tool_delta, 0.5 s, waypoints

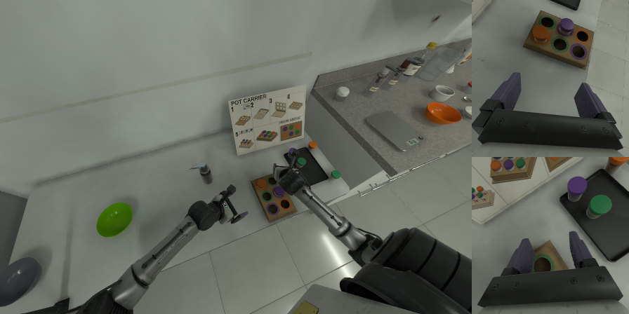R 221 693 370, 7 70 71, 99 0 -11, 62. L 2 678 197, 65 64 40, 52 0 -85, 94. Base. Camera 788, 0 85 53, 100 0 0

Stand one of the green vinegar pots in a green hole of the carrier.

R548615561503500497500 L500500500 B500500500
